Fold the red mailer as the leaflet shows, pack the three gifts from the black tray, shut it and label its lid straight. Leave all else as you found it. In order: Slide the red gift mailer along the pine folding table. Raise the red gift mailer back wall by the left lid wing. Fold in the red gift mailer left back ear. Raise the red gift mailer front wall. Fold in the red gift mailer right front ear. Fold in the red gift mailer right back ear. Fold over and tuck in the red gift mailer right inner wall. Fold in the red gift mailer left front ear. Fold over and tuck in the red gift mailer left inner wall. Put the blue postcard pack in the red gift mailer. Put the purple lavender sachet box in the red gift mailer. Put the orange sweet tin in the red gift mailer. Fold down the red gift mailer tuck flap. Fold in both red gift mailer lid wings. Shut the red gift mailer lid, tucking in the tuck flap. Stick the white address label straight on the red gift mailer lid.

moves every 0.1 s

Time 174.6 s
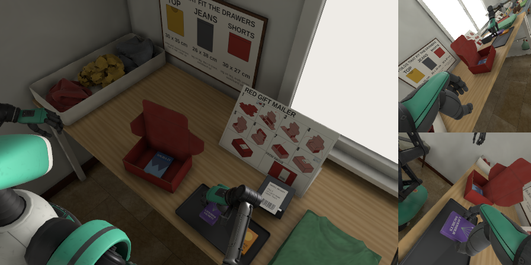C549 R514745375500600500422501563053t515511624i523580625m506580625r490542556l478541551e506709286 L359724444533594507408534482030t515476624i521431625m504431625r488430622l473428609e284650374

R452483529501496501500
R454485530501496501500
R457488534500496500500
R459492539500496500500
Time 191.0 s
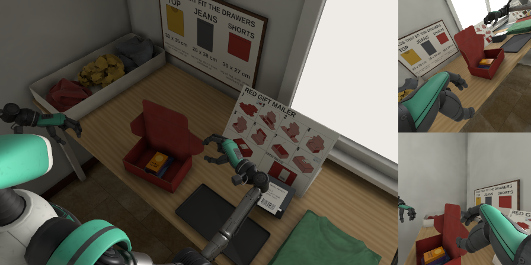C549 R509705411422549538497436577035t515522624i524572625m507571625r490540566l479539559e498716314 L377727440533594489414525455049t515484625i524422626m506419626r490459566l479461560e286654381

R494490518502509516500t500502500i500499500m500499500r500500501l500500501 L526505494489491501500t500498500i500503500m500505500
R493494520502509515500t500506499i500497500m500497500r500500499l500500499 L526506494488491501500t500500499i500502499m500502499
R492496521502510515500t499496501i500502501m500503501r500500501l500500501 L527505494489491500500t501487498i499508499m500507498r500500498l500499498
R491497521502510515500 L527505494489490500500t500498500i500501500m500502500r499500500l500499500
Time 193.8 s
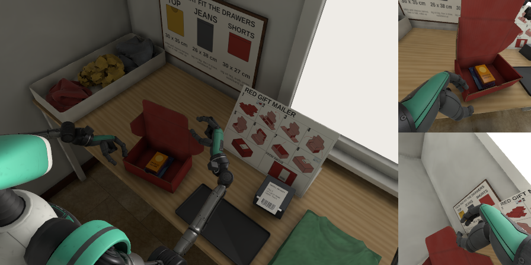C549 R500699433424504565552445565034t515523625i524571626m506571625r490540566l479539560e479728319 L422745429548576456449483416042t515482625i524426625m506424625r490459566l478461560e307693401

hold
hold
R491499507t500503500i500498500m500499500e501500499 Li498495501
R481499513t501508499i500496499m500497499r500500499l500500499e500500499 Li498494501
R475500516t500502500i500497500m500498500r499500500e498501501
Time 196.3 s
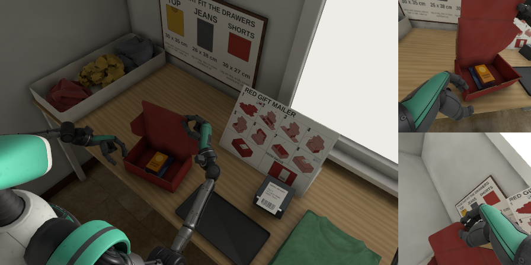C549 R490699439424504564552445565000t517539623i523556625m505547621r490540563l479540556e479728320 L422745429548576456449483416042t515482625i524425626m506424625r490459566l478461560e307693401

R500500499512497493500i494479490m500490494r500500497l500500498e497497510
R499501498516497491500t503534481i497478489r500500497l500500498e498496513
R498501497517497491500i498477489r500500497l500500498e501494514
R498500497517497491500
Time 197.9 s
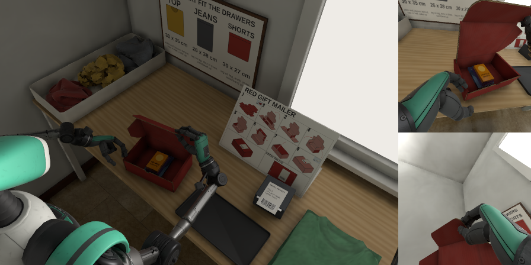C549 R485706429417494556526408528000t522546621i525557626m507554624r490543555l478542551e475724330 L422745429548576456449483416044t515482625i524421625m506424625r490459566l478461560e307693401

R502532504490501504500
R502524505492501503500 Li499497501
R501518504494500502500i492480490m496475487 Li499497500
hold
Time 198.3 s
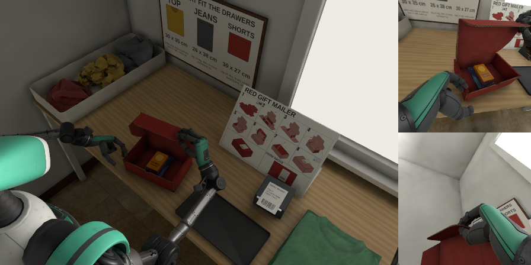C549 R485710429419495558528410532000t519545622i525555626m508561627r490543556l478542551e474726328 L422745429548576456449483416044t515482625i524422626m506424625r490459566l478461560e307693401

hold
Li498498500
R500505502498498500500t503517491i498489495m498483493
R500496501502497498500t502502500i500499500m500497500e506497502
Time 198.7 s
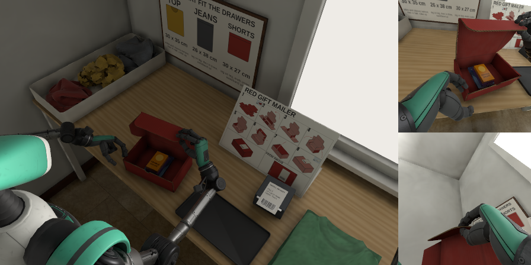C549 R485711430419495558528410532000t516544622i524554625m508563628r490543555l478542550e474726328 L422745429548576456449483416043t515482625i524423625m506424625r490459566l478461560e307693401

R500490501504497497500t502499500i500501500m499500500e508495504
R500490502503498498500t501499500i500502500m500502500 Li498497501
R500493502502498498500t500498499i500501499m500503499
R500495502502499498500t500497500i499501499m500504500
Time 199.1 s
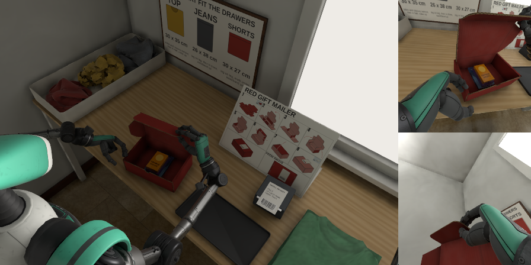C549 R485707430417495555524407528004t517543622i525559626m508564627r490543555l478542551e476724330 L422745429548576456449483416043t515482625i524424625m506424625r490459566l479461560e307693401

R501495502502499499500t499491501i500506499m500505499r500500503l500499501
R502495502502499499500t498490502i499506499m499501499r500499504l501498505
R511494498t498490502i499506499r500498507l500499504 L496497501t500494499i500504500m500505500
R528494489t499489502i499506500m499502499r500499504l500499503 L491478506i500505500
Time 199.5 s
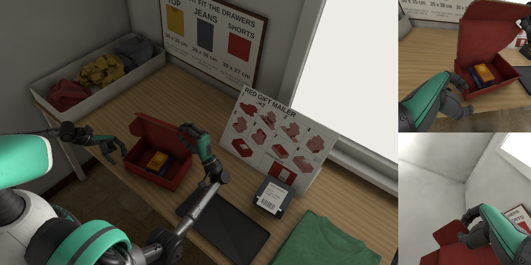C549 R488705429416494555523406526020t515531624i524567625m507567626r490541561l478540555e477722332 L421744430547576455449482416038t515479624i523425626m506427625r490459566l478461560e307693401

R543493481r500501503l501498503 L490465510500496499500t500495500m500505500
R548493477i500502500r500500502l501498503 L491468510501490496500t501497500m500502500
R539495481r500500502 L493480509502485493500t501488498i499506499m500506498r500500498l500500498
R521497490l500500502 L494487510502483491500t500499500i500502500m500501500r500501500l501500500
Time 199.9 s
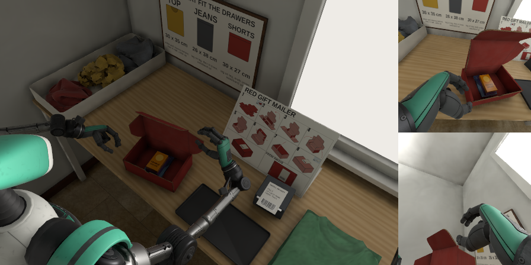C549 R505702422417494555523406526029t515525625i523570625m507569625r490542564l479538558e486718331 L418732434558573465462487409023t516470623i523432625m506433624r490459565l478461559e301686399

Rt500499500r500499501 L495488511502483491500t500503500
Rr500499501l500501501 L495489511502483491500r500500501l500500501
Rr500499501 L497489511502483491500
Rr500499501 L500489509502483491500
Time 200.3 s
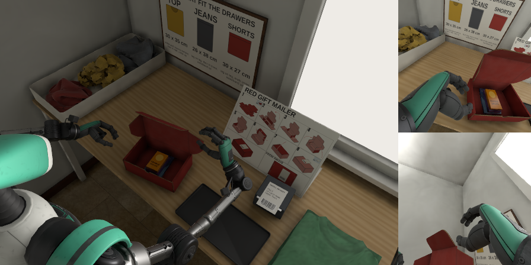C549 R506702422416495555523406526030t515524625i523570625m507569625r490541565l478539559e487717331 L417727440573566483484493402029t515476624i524431625m506431625r490460566l479461560e298683396

L503489509502483491500
L506490510502483491500
L507491510503482491500
L509491509503482491500
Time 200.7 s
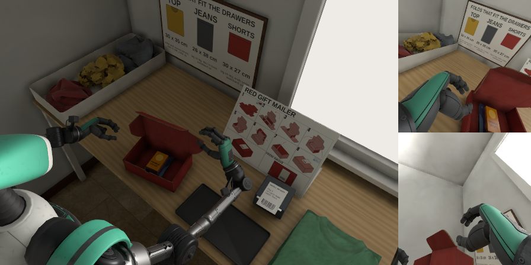C549 R506702422416495555523406526030t515524625i523570625m507569625r490540566l478539559e487717331 L419723445582556505507498400030t515476624i524431625m506431625r490460566l478461560e299692394

L511492509502482491500
R500500499 L513492509502482491500
L513492508503482491500
L513492508503483491500
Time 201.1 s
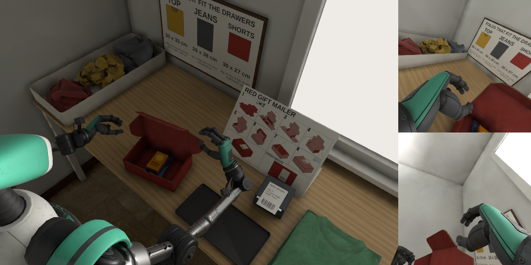C549 R506702422416495555523406526030t515524625i523570625m507569625r490540566l478539559e487717331 L425719449585545528532499405030t515476624i524431625m506431625r490460566l478461560e309709390

L510494507502486492500
L506496504501492496500
hold
hold
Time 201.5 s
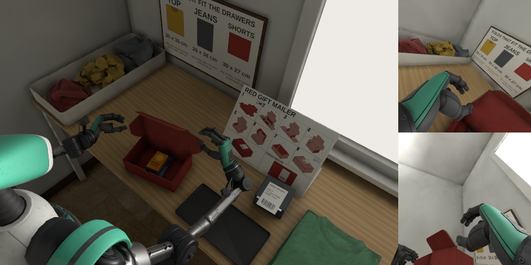C549 R506702422416495555523406526030t515524625i523570625m507569625r490540566l478539559e487717331 L427717451584540537541498409030t515476624i524431625m506431625r490460566l478461560e317717388

hold
R500500500
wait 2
R501501500496499500500
R503503500491497500500
R506505499485496500500
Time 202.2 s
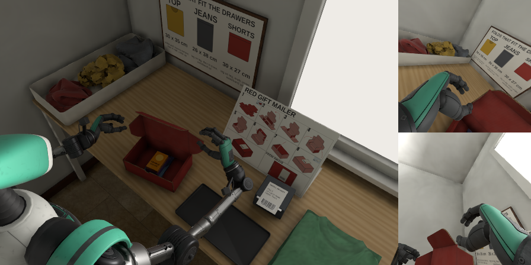C549 R506703422415498553522408532030t515524625i523570625m507569625r490540566l478539559e488717330 L427718451584540537541498409030t515476624i524431625m506431625r490460566l478461560e317717388

R508507499480496501500
R509510499475497502500
R510511499472499504500
R512511499469501505500
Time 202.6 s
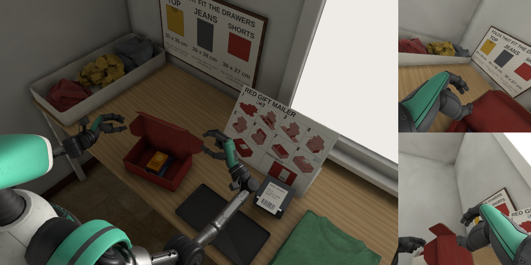C549 R509707421413513548523424561030t515524625i523570625m507569625r490540566l478539559e492718323 L427718451584540536541498409030t515476624i524431625m506431625r490460566l478461560e317717388

R513512499468503506500
R513512498468506507500
R513512498469510508500
R513511497471513508500e511497471
